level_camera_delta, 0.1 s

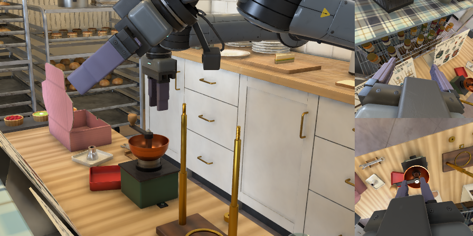R -46 310 1081, 0 100 0, 49 0 -87, 34. L -110 120 570, -76 64 8, 11 0 99, 94. Base. Camera 564, 0 31 95, 100 -1 0

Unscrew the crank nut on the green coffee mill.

R499500500500500500500 L499500499500500500500 B498495530
